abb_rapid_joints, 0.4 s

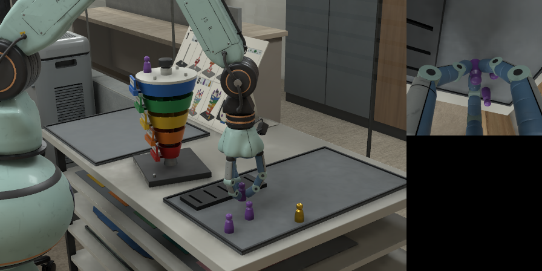R joints 33 35 112 10 27 58, 365 -259 836, 0 0 -100, -16 -99 0, 10, tips 0 -11 145, 12 8 146, -12 7 146. Torso joints 275. Base. Camera -327 -1188 1389, 51 79 -34, 83 -55 -3
MoveAbsJ [33.5,34.6,111.6,9.5,27.2,57.6], vmax, fine, tool0;
g_MoveTo 10.4;
Set_thumb [0.0,-11.5,145.5];
Set_index [12.4,7.6,145.8];
Set_middle [-11.6,7.2,145.7];
Set_torso [275.1];
Set_base [0.0,0.0,0.0];

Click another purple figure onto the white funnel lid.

MoveAbsJ [26.1,24.0,111.4,5.0,37.5,75.8], vmax, fine, tool0;
g_MoveTo 24.9;
Set_thumb [0.0,14.5,127.6];
Set_index [-20.2,-11.7,117.7];
Set_middle [20.3,-11.9,117.8];
Set_base [0.0,0.1,0.0];
